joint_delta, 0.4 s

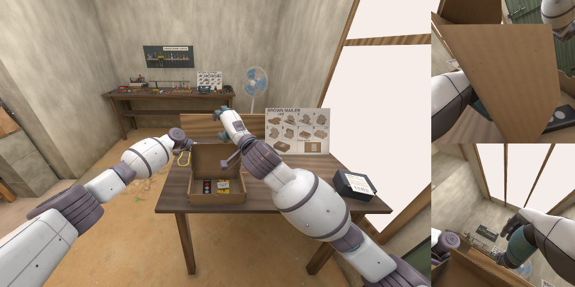R joints 66 31 -39 122 -7 -44 51, 792 -14 1148, 81 33 -48, 45 16 88, 46, tips 21 25 153, 30 91 155, 6 91 155. L joints 90 25 -60 60 117 -67 -62, 848 1 888, -13 -40 -91, -14 91 -38, 24, tips 21 -36 153, 29 -80 155, 6 -81 155. Torso joints 437. Base. Head 0 31. Camera 226 0 1414, 85 0 -52, 0 -100 0

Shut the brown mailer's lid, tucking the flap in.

R558508468498588377475501t500499500i500500500m500500500 L500500500501500500500500t500500500i500500500m500500500 B500500500
